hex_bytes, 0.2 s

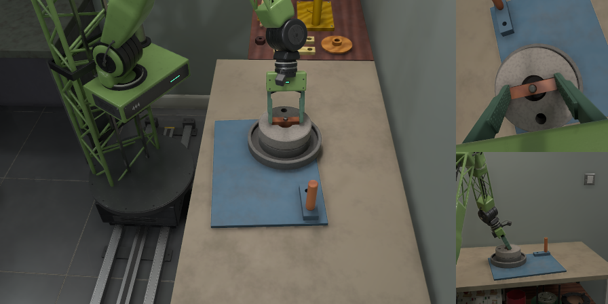R 126 882 986, -1 87 -49, -100 0 3, 78. Base. Camera 995, -4 71 70, 100 5 0

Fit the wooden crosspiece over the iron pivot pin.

846800778800800800631800800800
